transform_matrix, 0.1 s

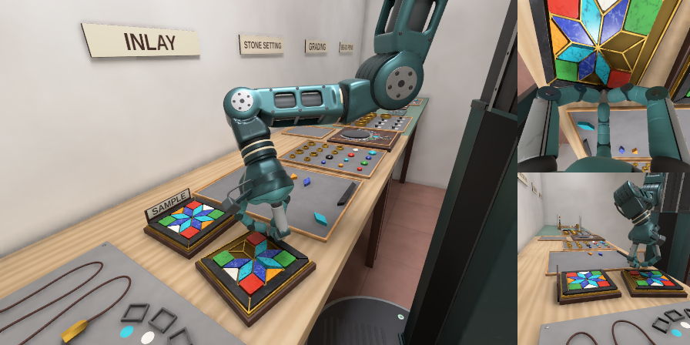R 325 145 40, -4 -7 -100, 62 -78 3, 13, tips 0 -15 136, 13 8 137, -12 7 136. Base. Camera 226 534 352, 27 -87 -41, -96 -27 -5
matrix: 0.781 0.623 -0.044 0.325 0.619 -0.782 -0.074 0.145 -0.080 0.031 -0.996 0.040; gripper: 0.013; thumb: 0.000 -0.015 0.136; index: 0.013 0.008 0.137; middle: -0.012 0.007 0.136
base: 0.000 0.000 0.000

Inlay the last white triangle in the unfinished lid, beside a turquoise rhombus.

matrix: 0.846 0.530 -0.059 0.321 0.526 -0.847 -0.078 0.160 -0.091 0.035 -0.995 0.039; gripper: 0.000; thumb: 0.000 -0.010 0.133; index: 0.005 0.004 0.131; middle: -0.004 0.002 0.130
